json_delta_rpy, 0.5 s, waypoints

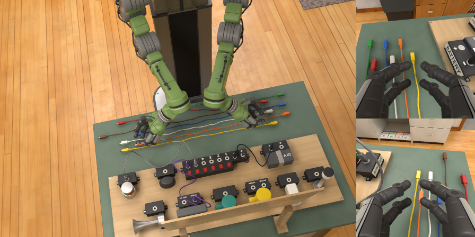R 469 -287 74, 11 -70 -70, -99 -15 0, 14, tips 18 -15 147, 18 15 147, -18 15 147, -18 -16 146. L 483 201 72, 13 70 -70, 98 -19 0, 15, tips 18 16 147, 18 -16 147, -18 -16 147, -18 15 147. Base. Camera 1219 -164 1496, -49 3 -87, 19 98 -8

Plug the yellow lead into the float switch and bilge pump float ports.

{"right": {"position": {"x": 3.9, "y": -53.6, "z": -31.3}, "rotation": {"roll": -15.6, "pitch": -1.9, "yaw": -7.6}, "thumb": {"thumb_x": 0.0, "thumb_y": 0.4, "thumb_z": -0.5}, "index": {"index_x": 0.0, "index_y": 0.3, "index_z": 0.1}, "middle": {"middle_x": 0.0, "middle_y": 0.0, "middle_z": 0.1}, "ring": {"ring_x": 0.0, "ring_y": -0.6, "ring_z": 0.1}}, "left": {"position": {"x": 4.3, "y": 53.9, "z": -31.9}, "rotation": {"roll": 15.1, "pitch": -2.6, "yaw": 6.9}, "thumb": {"thumb_x": 0.0, "thumb_y": -0.2, "thumb_z": -0.6}, "index": {"index_x": 0.0, "index_y": -0.3, "index_z": 0.1}, "middle": {"middle_x": 0.0, "middle_y": -0.8, "middle_z": -0.1}, "ring": {"ring_x": 0.0, "ring_y": 0.7, "ring_z": 0.0}}, "base": {"forward": 0.1, "left": 0.0, "turn_left": 0.0}}
